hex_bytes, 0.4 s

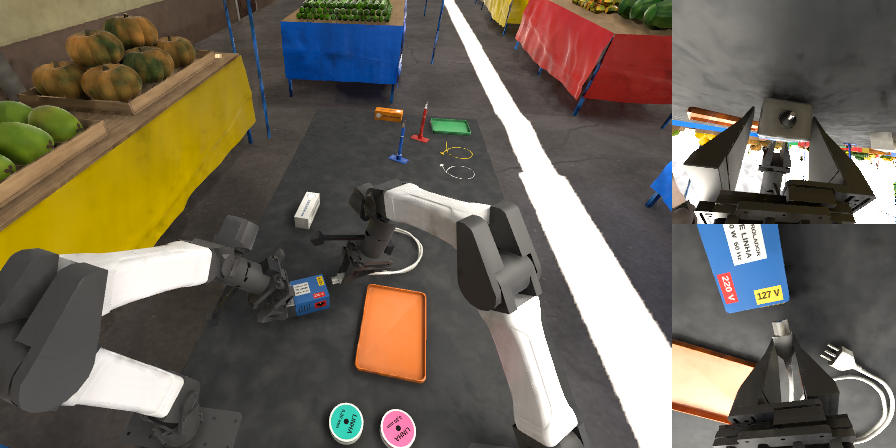R 17 611 474, -25 97 -6, -30 -2 95, 22. L -129 621 408, 62 75 22, -31 -3 95, 73. Camera 651, 0 68 73, 100 0 0

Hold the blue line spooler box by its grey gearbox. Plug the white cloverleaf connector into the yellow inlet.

8747C982B7F16B97E6D717A180583D7FA77B7F006A
